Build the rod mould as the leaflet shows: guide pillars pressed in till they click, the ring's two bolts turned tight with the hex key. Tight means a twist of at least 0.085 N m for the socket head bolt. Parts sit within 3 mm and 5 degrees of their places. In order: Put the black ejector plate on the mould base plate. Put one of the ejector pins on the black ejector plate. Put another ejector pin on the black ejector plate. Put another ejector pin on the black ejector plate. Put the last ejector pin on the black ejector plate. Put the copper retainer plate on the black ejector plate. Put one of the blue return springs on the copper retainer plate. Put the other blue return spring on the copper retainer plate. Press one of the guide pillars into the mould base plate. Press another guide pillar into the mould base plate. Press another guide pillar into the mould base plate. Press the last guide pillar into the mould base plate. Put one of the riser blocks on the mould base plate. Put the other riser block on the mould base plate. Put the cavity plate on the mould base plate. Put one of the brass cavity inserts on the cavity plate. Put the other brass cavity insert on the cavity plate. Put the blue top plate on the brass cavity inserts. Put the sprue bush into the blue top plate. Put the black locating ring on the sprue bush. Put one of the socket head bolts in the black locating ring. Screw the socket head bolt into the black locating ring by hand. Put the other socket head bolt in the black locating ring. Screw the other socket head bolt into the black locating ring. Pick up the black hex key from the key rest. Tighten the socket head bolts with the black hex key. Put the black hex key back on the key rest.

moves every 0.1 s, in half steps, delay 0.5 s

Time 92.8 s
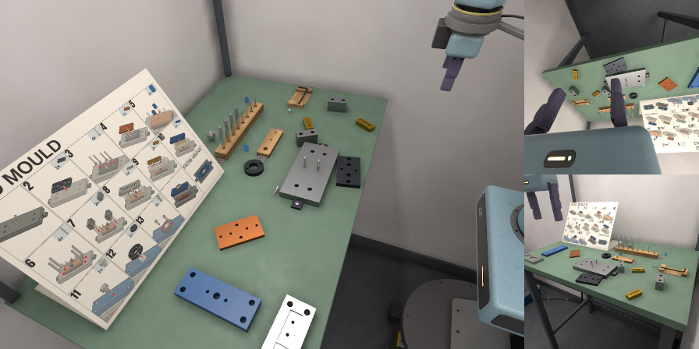C546 R573578372500600500458500409072e646506343

hold
R491514500500492500500
R477534502502482499460
R462558504504464498460
R451576504505444496460
R447582504507432495460
R446580502507428495461
R451576502506430493500
R451574504506430493500
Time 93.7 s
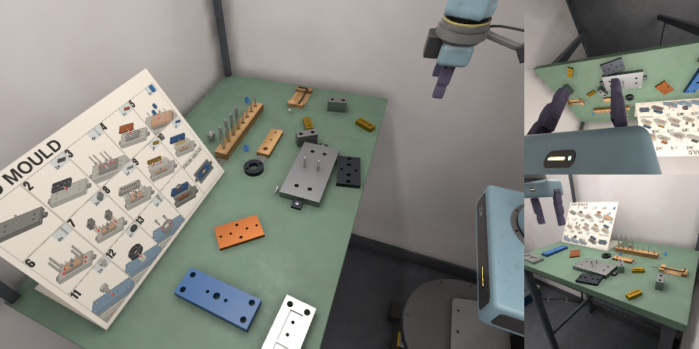C546 R569583373500600501467501406060e642506344

R451574504505428491500
R451576504505428491500
R450578505502430490500
R447584504501430488500
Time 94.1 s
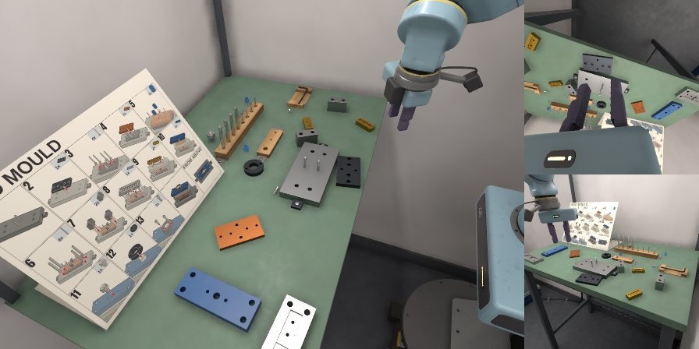C546 R558600373503600506518506402028e625508348

R451578504502442490500
R464566503502456495500
R479546503501474497500
R490524502
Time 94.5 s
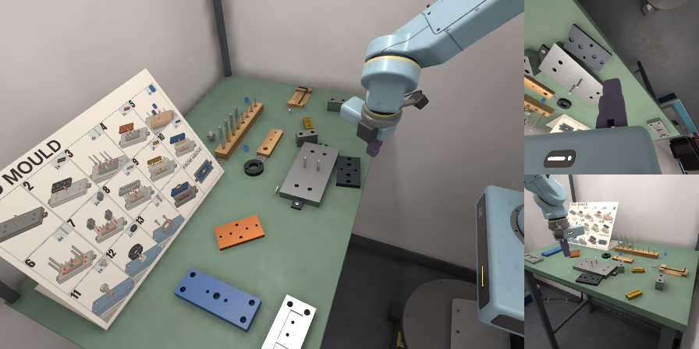C546 R547617374505599512566505425000e607513353

R497508499
R500502500
hold
hold
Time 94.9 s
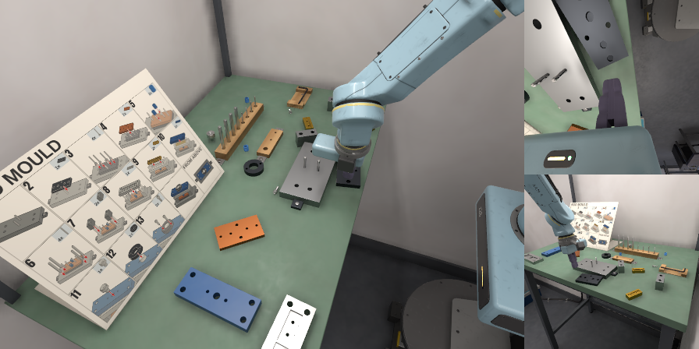C546 R538633375507599515590500457000e590522358

hold
R500518500
R499536503502498499500
R499536503
R500524500
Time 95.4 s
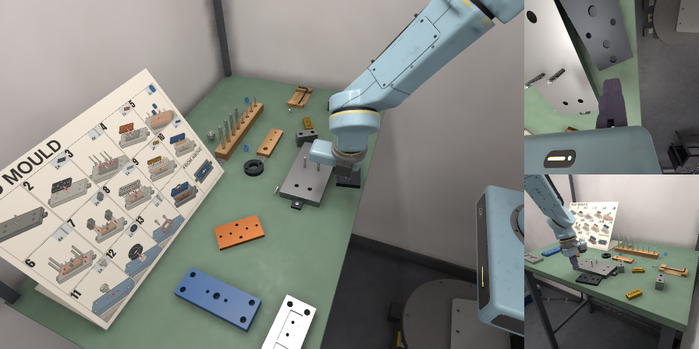C546 R537635375507599516591500459000e587524359

R502516504
R503510507
R508504518
R512502527
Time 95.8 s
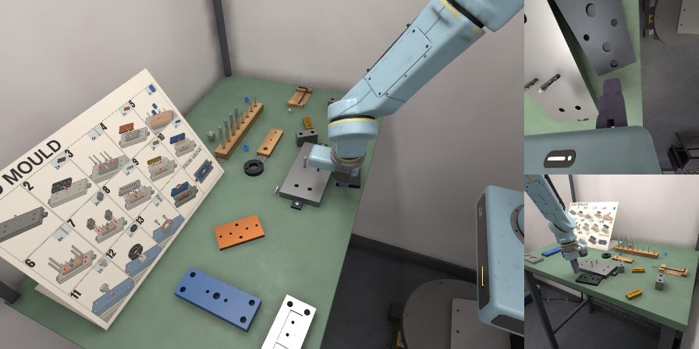C546 R537640375507598517591500459000e584526359

R515502535
R516500537
R516500537
R515500535
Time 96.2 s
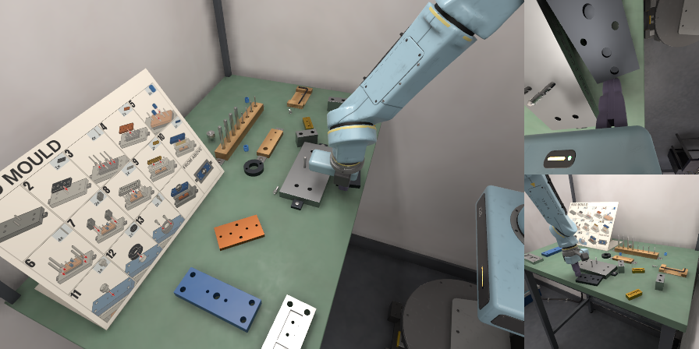C546 R537643377507598517591500459000e582528359

R515500535
R515500535
R515500535
R513500529
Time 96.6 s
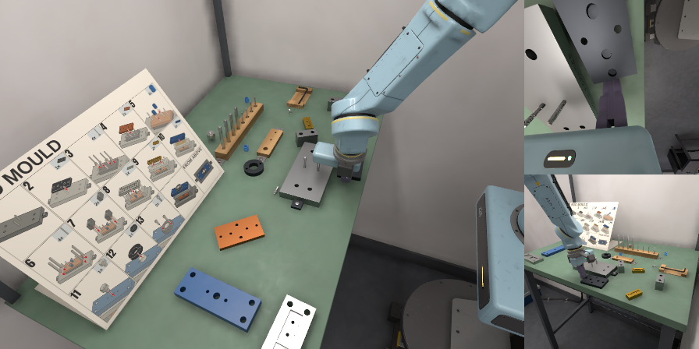C546 R540643384507598516591500459000e584528363

R506496515
R501494502
hold
hold
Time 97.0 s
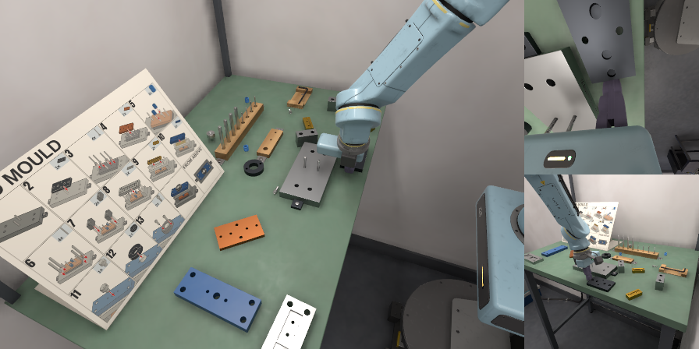C546 R544643391507598516591500459000e586528367

hold
R499476498502500499500
R507452501507500497540
R537448519524500490540
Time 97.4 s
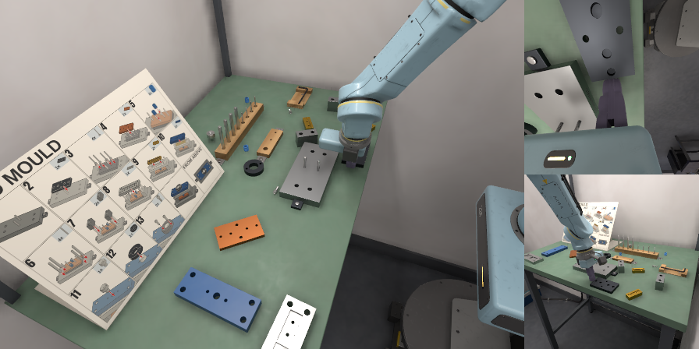C546 R545643394507598517591500459000e587527369

R563460540538500483540
R560490541537500484540
R543518533526500489540
R522524521513500494527
R508514508
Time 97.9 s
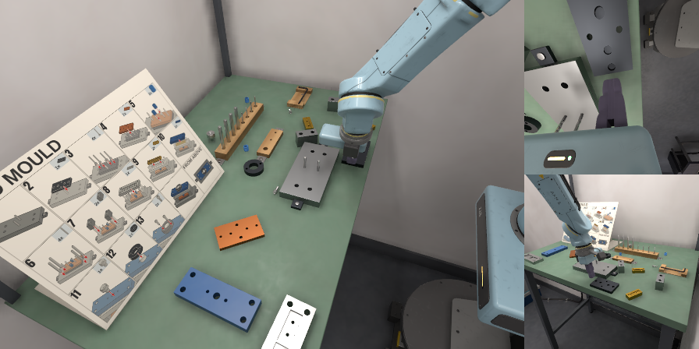C546 R546637394508598519591500459000e590524367

R503506501
hold
hold
hold
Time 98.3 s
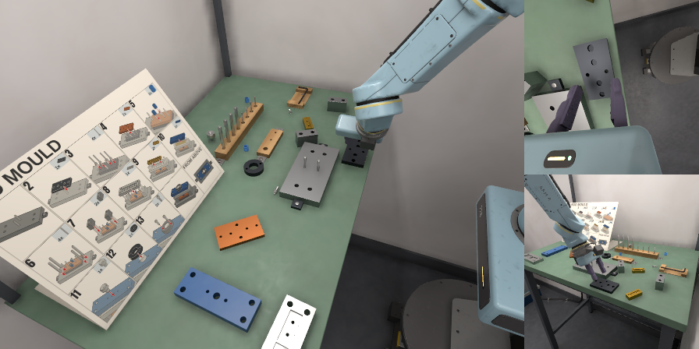C546 R557634402518589541591500459052e590523358

hold
R502516504
R501532508
R501532508
R502522505
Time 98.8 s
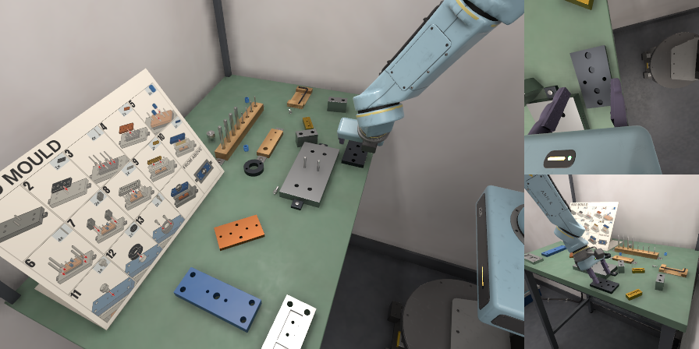C546 R558636403519588543591501459065e588524358

R502512504
R497504503
hold
hold
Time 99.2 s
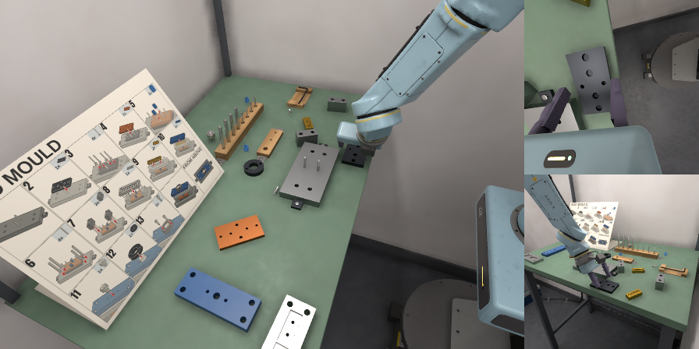C546 R559641404519588543591500459065e585526359

R500500500500500500460
R500500500500500500460
R500500500500500500460
R500500500500500500460
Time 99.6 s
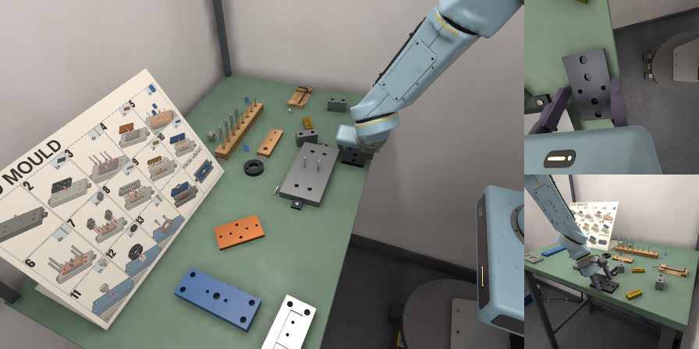C546 R559643405519588543591501459065e583527359

R500500500500500500490
R500500500500500500490
R500500500500500500490
hold
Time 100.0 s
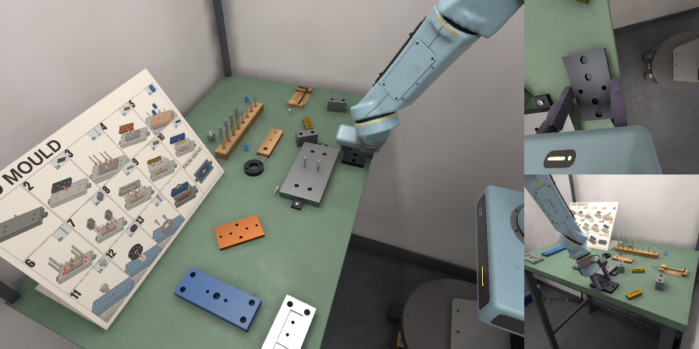C546 R559643405519588543591501459056e583527359

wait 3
R497480497
R490458493
R466442482
R440438467
R422446458
R414456455
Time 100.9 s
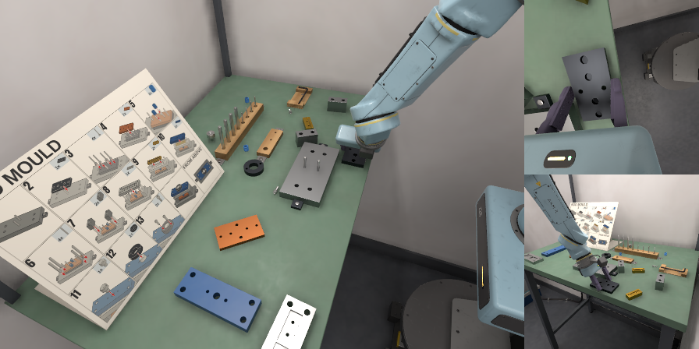C546 R559642405519588543591500459056e583527359

R414470453
R417478456
R434494464
R457512477
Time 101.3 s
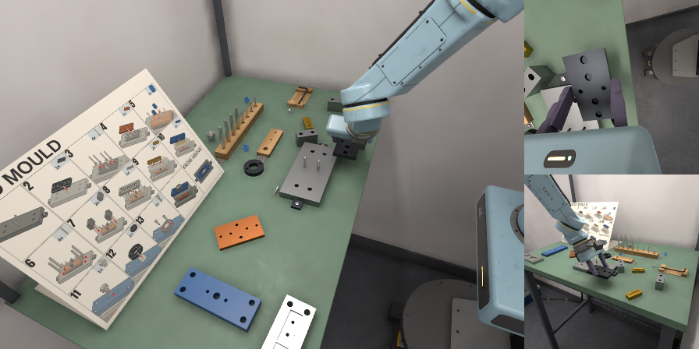C546 R549630400519588543591500459056e588524357

R478514490
R494508496
R500502500
hold
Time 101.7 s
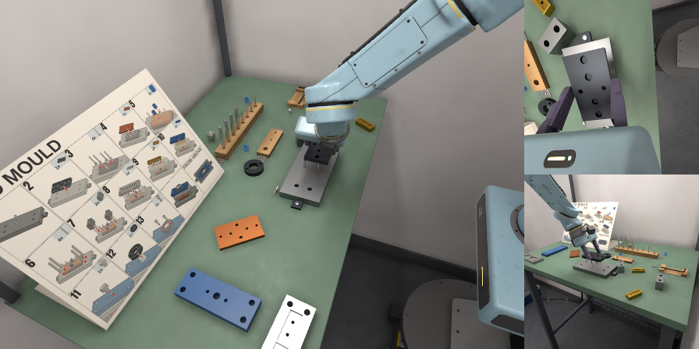C546 R531624390519588543591500459056e583527353

hold
hold
hold
hold
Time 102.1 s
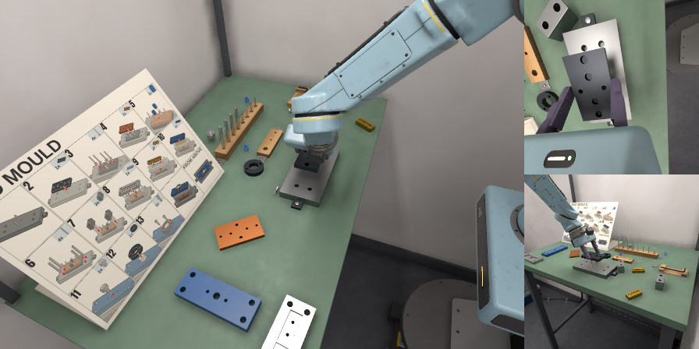C546 R527627388519588543591500459056e578530352

hold
R500500500
R499502498
R499504498
R499506498
R500506500
R500504500
R500504500
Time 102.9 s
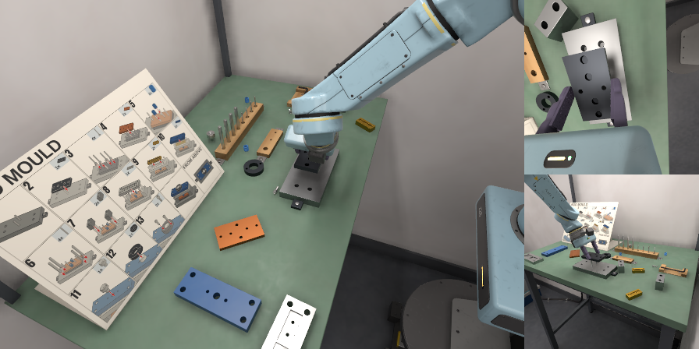C546 R527628388519588543591500459056e578530352

hold
hold
hold
R500516500
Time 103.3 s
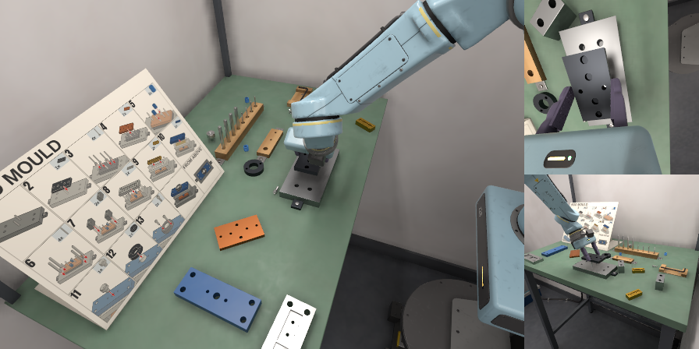C546 R527630388519588543591500459056e577531352

R500534500
R500536500
R500526500
R499512498
hold
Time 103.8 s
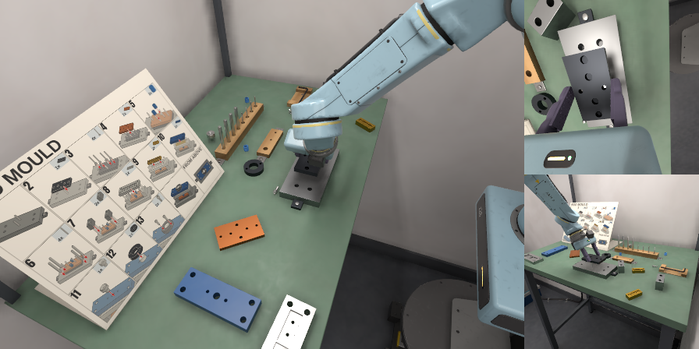C546 R527630388519588543591500459056e576532352

R500500500
hold
R500498500
hold
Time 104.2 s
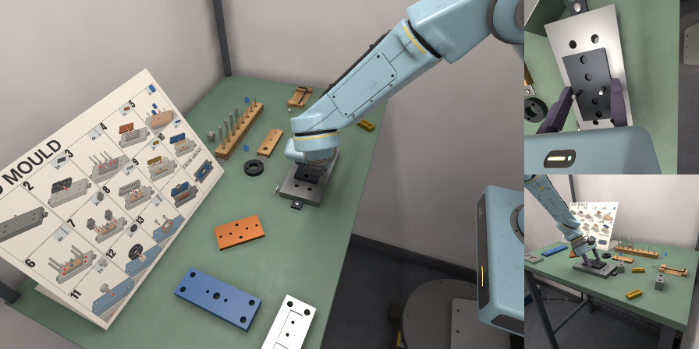C546 R527637388519588543591500459056e573535352

hold
hold
R500500500500500500510
R500500500500500500505
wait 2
R500498500
R500484500
R500462500500500500460
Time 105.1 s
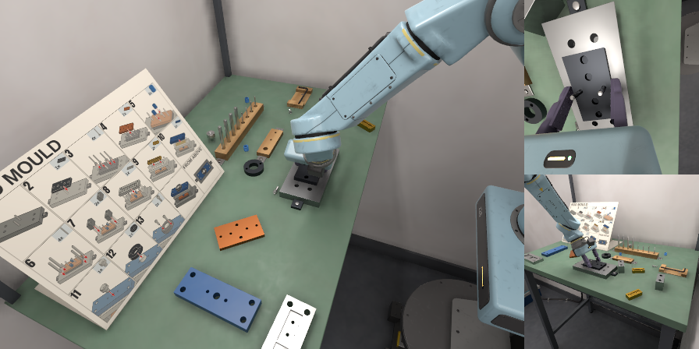C546 R527638388519588543591500459058e573535352

R495436513502496499460
R483420531505490498460
R468428556507486497469
R455450577507482497500
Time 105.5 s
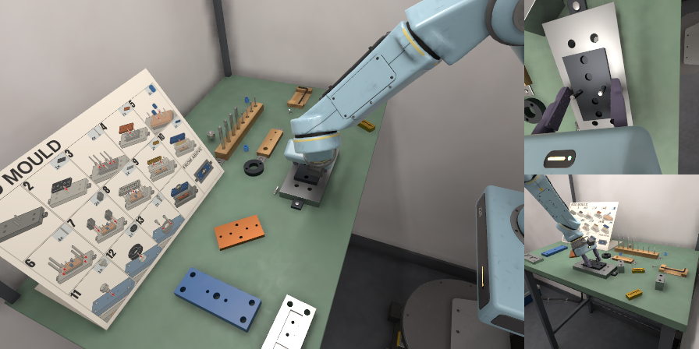C546 R527637388519588543591500459061e573535352

R448474591507480497500
R446488596508480499500
R444496597511480500500
R443500595511478500500
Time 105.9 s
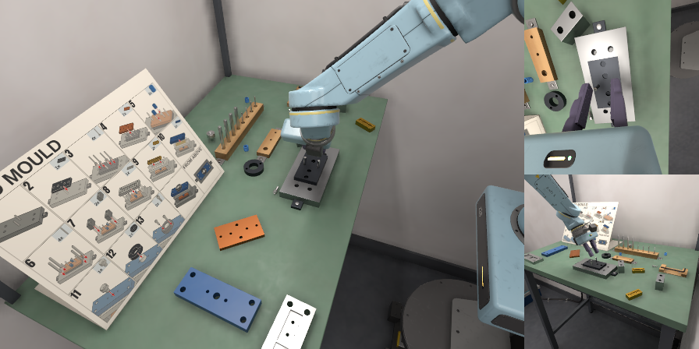C546 R524623392518587546593500464021e578530353

R443500595510478498500
R442500597509478500500
R442502596509480500500
R443502595509480500500
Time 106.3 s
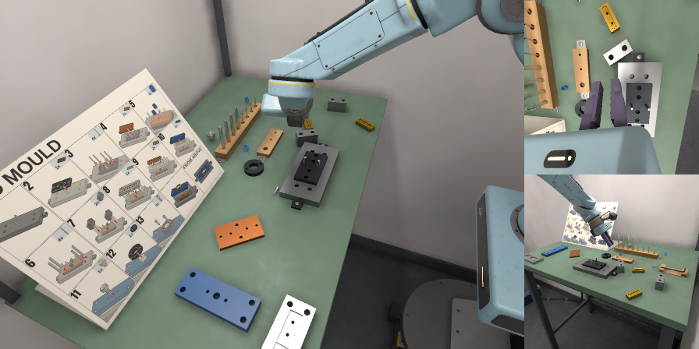C546 R513617412512584553598500478013e575534359

R444508592509482500500
R448514591508484503500
R461526574505486502500
R475532553504490500500
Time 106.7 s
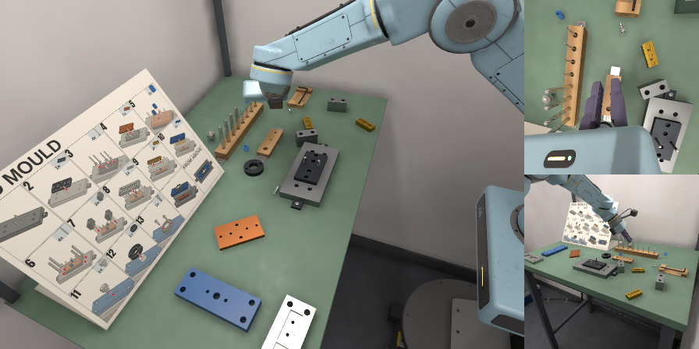C546 R500617433504580560600500494013e568545369

R487526530
R494516511
hold
hold
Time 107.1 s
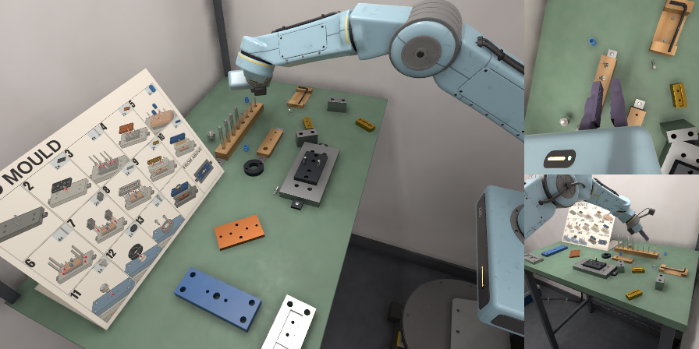C546 R489619453496576565600500506013e562560381

hold
hold
hold
R498522510
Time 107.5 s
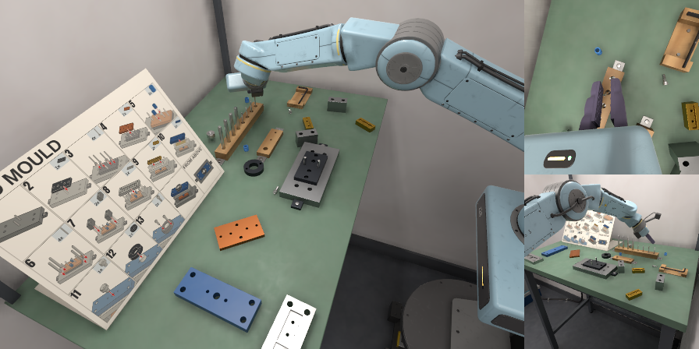C546 R487623459494575566600500509013e559569386

R496542517
R496546517
R499534513
R497518508
hold
R497498499
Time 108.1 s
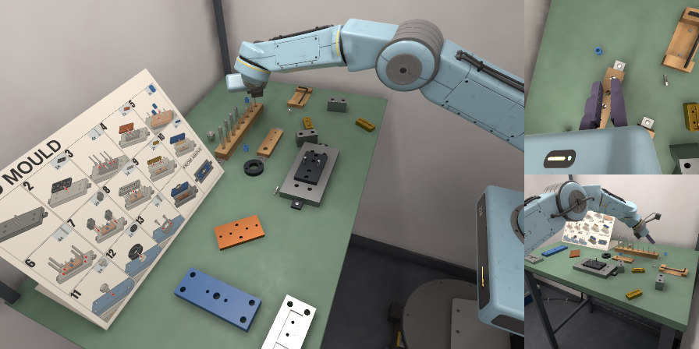C546 R487625459494575566600500509013e559571387

R499498498500500500487
hold
R500500500
hold
